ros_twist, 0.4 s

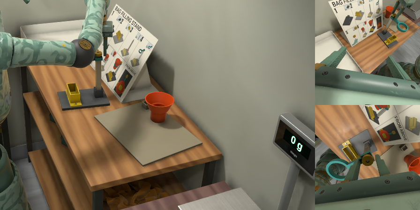R 491 73 207, 2 0 -100, 96 -27 2, 42. L 309 448 308, 59 -50 -63, -67 -74 -4, 110. Camera 103 -1533 1003, 32 79 -52, 94 -33 8

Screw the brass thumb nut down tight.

right_twist: {linear: {x: 0.001, y: 0.001, z: 0.000}, angular: {x: 0.00, y: 0.00, z: -0.34}}
right_gripper: {position: 0.025}
left_twist: {linear: {x: 0.000, y: 0.000, z: 0.000}, angular: {x: 0.00, y: 0.00, z: 0.00}}
left_gripper: {position: 0.110}
